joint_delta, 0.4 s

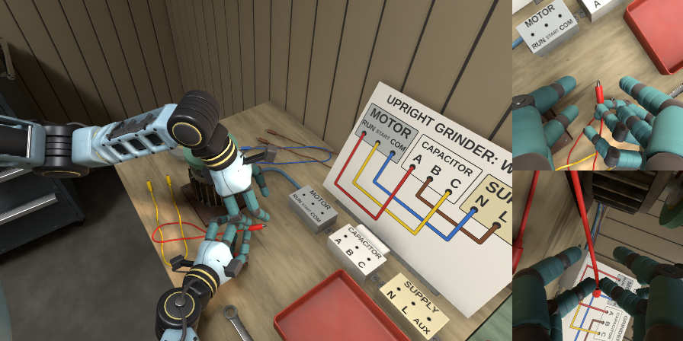R joints 7 31 -62 108 -53 -36 63, 459 -6 889, 87 43 -25, 8 39 92, 32, tips 19 -24 131, 19 24 131, -19 8 127, -19 -9 127. L joints 39 10 -48 99 34 -93 103, 492 -27 962, 28 -29 -92, -68 -73 3, 44, tips 19 30 131, 19 -30 131, -19 -30 131, -19 30 131. Torso joints 763. Base. Camera 247 -320 1453, 45 53 -72, 75 -66 -2

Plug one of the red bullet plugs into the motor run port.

R505499502498511504500499i500500500m500486492r500514492 L598582456578619414158501t500500500i500500500m500500500r500500500 B500500500
